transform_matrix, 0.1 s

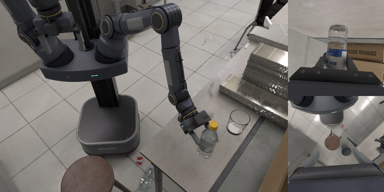R 372 60 416, 0 0 -100, 0 100 0, 110. L 596 560 89, 82 43 -37, -47 88 0, 56. Camera 982 340 824, -67 -2 -75, 3 100 -6
right matrix: -1.000 -0.001 -0.002 0.372 -0.001 1.000 -0.002 0.060 0.002 -0.002 -1.000 0.416; gripper: 0.110
left matrix: -0.327 -0.467 0.821 0.596 -0.174 0.884 0.434 0.560 -0.929 -0.001 -0.370 0.089; gripper: 0.056

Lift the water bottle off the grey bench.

right matrix: -1.000 -0.001 -0.001 0.373 -0.001 1.000 -0.001 0.060 0.001 -0.001 -1.000 0.416
left matrix: -0.329 -0.468 0.820 0.596 -0.176 0.884 0.434 0.561 -0.928 -0.001 -0.373 0.090; gripper: 0.052
